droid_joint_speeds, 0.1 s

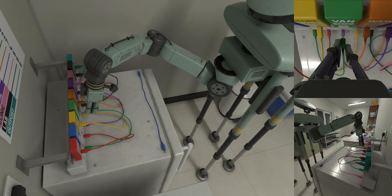R joints 42 106 -72 83 94 -98 44, 826 17 141, 26 0 -97, -1 -100 0, 11. Torso joints 577. Base. Camera 761 526 821, -20 -59 -78, -96 26 5

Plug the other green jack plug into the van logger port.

[-0.01, 0.00, 0.00, -0.03, 0.01, -0.01, -0.03, 1.00, 0.000, 0.000, 0.000, 0.00]
